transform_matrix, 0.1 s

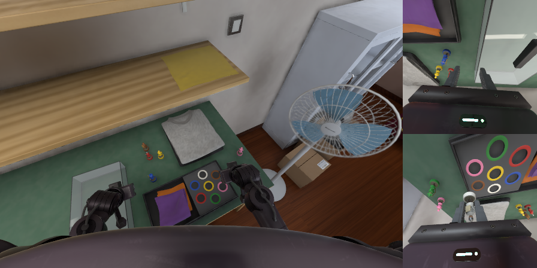R 408 -116 135, 45 14 -88, -31 95 0, 22. L 324 318 136, 44 16 -88, -34 94 0, 47. Base. Head 0 54. Camera 124 1 822, 58 0 -81, 0 -100 0
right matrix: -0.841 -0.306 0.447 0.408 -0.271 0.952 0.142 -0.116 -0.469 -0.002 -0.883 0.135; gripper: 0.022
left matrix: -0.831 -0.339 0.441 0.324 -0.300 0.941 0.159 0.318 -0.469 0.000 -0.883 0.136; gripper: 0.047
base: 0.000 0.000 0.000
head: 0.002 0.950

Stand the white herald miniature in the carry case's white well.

right matrix: -0.806 -0.411 0.427 0.421 -0.364 0.912 0.190 -0.065 -0.467 -0.002 -0.884 0.134; gripper: 0.000
left matrix: -0.830 -0.339 0.442 0.324 -0.300 0.941 0.159 0.318 -0.470 -0.001 -0.883 0.136
head: 0.004 0.951
